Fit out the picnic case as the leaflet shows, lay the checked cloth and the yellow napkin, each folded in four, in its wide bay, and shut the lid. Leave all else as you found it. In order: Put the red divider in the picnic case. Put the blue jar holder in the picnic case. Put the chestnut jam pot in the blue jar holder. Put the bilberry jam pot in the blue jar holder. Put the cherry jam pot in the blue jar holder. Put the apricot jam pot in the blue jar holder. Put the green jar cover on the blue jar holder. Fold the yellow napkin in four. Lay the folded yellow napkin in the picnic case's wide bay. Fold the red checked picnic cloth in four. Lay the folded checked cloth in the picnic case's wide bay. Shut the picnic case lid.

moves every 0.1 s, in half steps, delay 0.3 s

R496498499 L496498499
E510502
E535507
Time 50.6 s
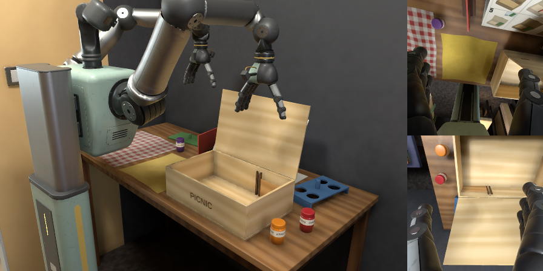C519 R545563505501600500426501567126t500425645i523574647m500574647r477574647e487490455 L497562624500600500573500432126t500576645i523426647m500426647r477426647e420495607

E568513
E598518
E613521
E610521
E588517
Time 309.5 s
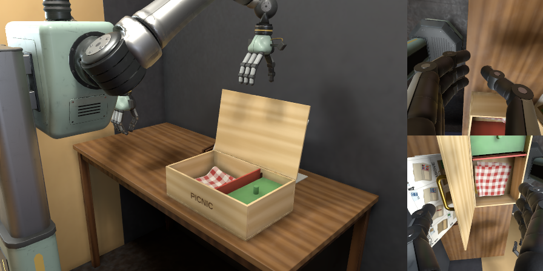C519 R548545544497600497427495432120t500430645i523568647m500568647r477568646e506471481 L421604584500600500572500569016t500518645i523484647m500484646r477484646e358501606

hold
hold
hold
R498500496 B501500500
B507501500
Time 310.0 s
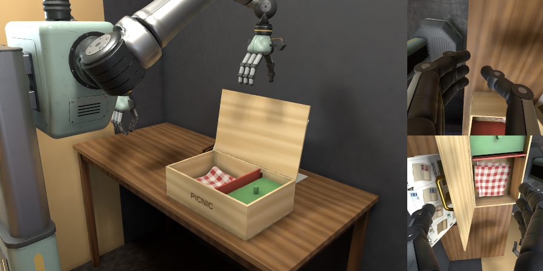C519 R548545543497600497427495432120t500430645i523568647m500568647r477568646e507470481 L421604584500600500573500569016t500518645i523484647m500484646r477484646e358500606

B517502501
B529503501
B537503502
B543504502
B545505502
B544505502
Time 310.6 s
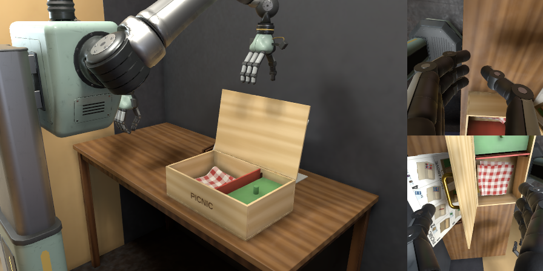C519 R554545551497600497427496432120t500430645i523568647m500568647r477568646e514471490 L428604592500600500572499569016t500518645i523484647m500484646r477484646e366500614

B539504502
B529503501
B519502501
B509500500
hold
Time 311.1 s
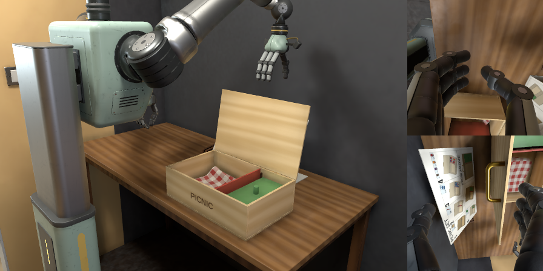C519 R568546569497600496427495431120t500430645i523568647m500568647r477568646e529470506 L441604608500600500572500570016t500518645i523484647m500484646r477484646e378500630

hold
hold
hold
hold
hold
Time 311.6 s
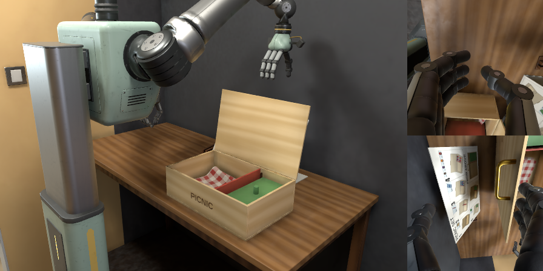C519 R570545570497600497427496431120t500430645i523568647m500568647r477568646e530470508 L443603610500600500572500570016t500518645i523484647m500484646r477484646e380500632

hold
hold
R500524494
R503552497
R504562496
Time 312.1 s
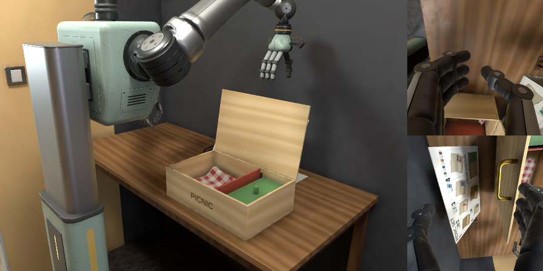C519 R570546571497600497427495431120t500430645i523568647m500568647r477568646e530470508 L443604610500600500572500570016t500518645i523484647m500484646r477484646e380500632

R500556494
R497550492500502500500
R493544490
R491544489500500500500
R493546490
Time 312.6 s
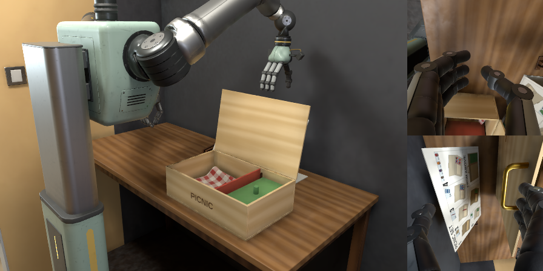C519 R571559571496600497427495431120t500430645i523568647m500568647r477568646e537476505 L443604610500600500572500570016t500518645i523484647m500484646r477484646e380500632

R494548492
R497542492
R496526493
hold
hold
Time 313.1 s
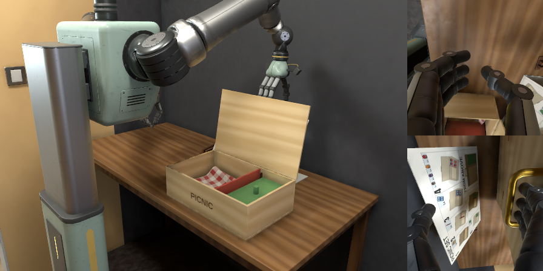C519 R569573569496600497427495432120t500430645i523568647m500568647r477568646e542482503 L443604610500600500572500570016t500518645i523484647m500484646r477484646e380500632

hold
hold
hold
R503498497
R504498496
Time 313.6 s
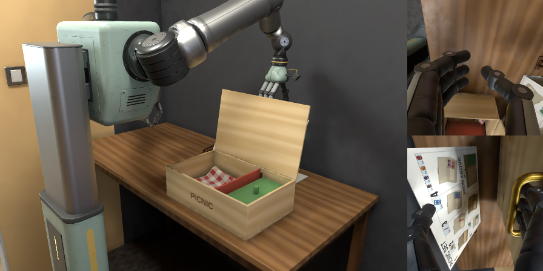C519 R568573569496600497427495432120t500430645i523568647m500568647r477568646e542482503 L443604610500600500572500570016t500518645i523484647m500484646r477484646e380500632

hold
hold
hold
R484494485t500501500m500499500r500499500
R471490476t500503500i500498500m500498500r500498500
R466488469t500506500i500495500m500495500r500495500
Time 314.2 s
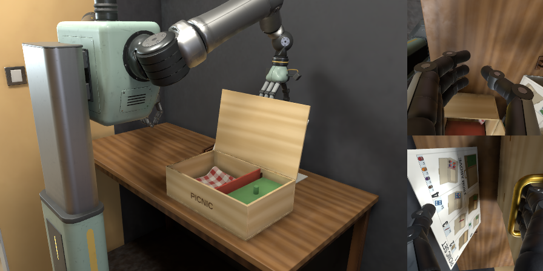C519 R569573569496600497427495432120t500430645i523568647m500568647r477568646e542482503 L443604610500600500572500570016t500518645i523484647m500484646r477484646e380500632

R466490466i500495500m500495500r500495500
R466492466i500495500m500495500r500495500
R468492467501498499500t500504500i500495500m500496500r500495500
R469494469t500506500i500495500m500496500r500495500
R468496467t500509500i500494500m500494500r500494500
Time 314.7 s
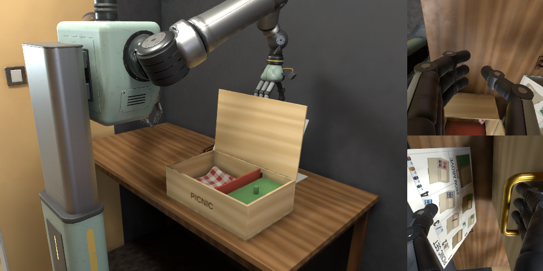C519 R562571563497600497427496432109t500435645i523563647m500563647r477563647e545479493 L443604610500600500572500570016t500518645i523484647m500484646r477484646e380500632

R468498467500500500500t500509500i500495500m500492500e503492473
R468500467t500508500i500494500m500495500r500495500e502492474
R466500469501500499500t500507500i500492500m500494500r500495500
R466502469t500507500i500494500m500495500r500494500
R465502464t500507500i500495500m500492500r500492500
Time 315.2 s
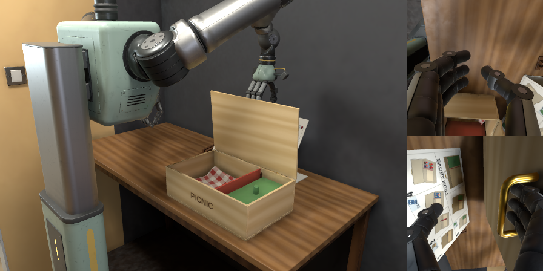C519 R553570555498600498427497431092t500444645i523555647m500554647r477555647e547476483 L443604610500600500572500570016t500518645i523484647m500484646r477484646e380501632

R463504463t500507500i500495500m500495500r500495500
R457508458501500499500i500495500m500495500r500495500
R452514452t500499500i500495500m500496500r500496500
R447520448t500499500e507504471
R441528445t500501500
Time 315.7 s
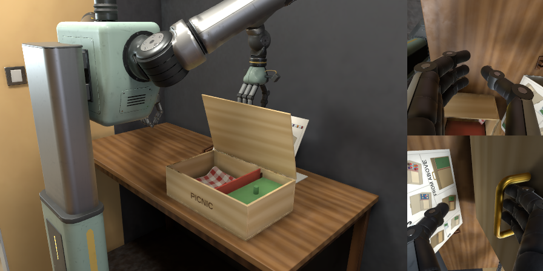C519 R544572546499600499427499431076t500453645i523547647m500546647r477546647e549477474 L443604610500600500572500570016t500518645i523484647m500484646r477484646e380501632

R443536447t500499500i500499500m500499500
R447544448499500501500t500504500i500497500m500498500r500498500
R450550451t500509500i500495500m500495500r500495500
R452552455499500501500t500513499i500493499m500493499r500494499
R455558458t500501500i500501500m500501500r500501500e510526512
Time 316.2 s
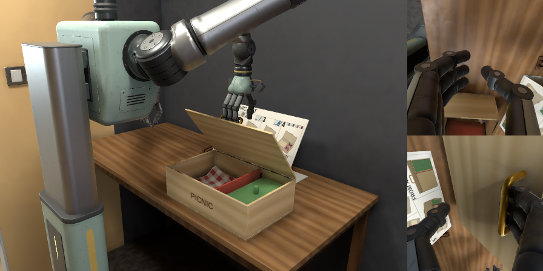C519 R528581530499600500427499431073t500453645i523544647m500543647r477543647e552480467 L443604610500600500572500570016t500518645i523484647m500484646r477484646e380500632

R460564460499500501500t500496500i500502500e509528519
R466566466t500494500i500504500m500505500e512538525
R469566469499500501500i500502500e518556522
R478556477e519564515
R484546482499500501500e515552511
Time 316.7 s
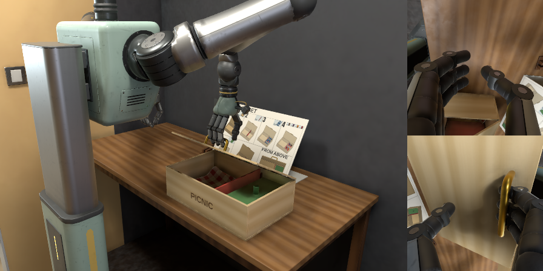C519 R517596520498600499427498432067t500458645i523543647m500542647r477542647e556488470 L443604610500600500572500570016t500518645i523484647m500484646r477484646e380500632

R490536488m500499500
R490530490i500499500
R493524493m500498500
R496522493i500498500e504530504
R497518494e507534496
